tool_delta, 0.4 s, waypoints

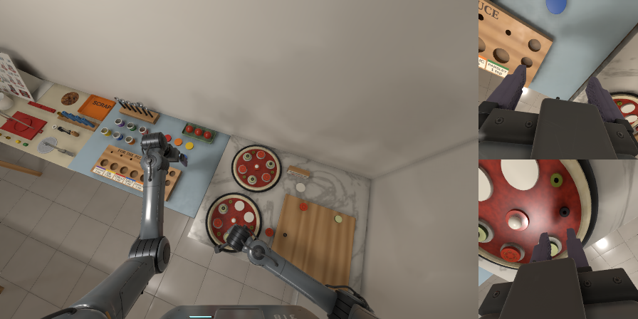R -3 878 -22, -1 100 0, 62 1 -78, 27. L -302 775 293, 0 100 0, 100 0 0, 94. Base. Head 0 68. Camera 1782, 0 93 37, 100 0 0

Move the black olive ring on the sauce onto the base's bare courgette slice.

R526516513500501490500 L500499500500500500500 B500500500
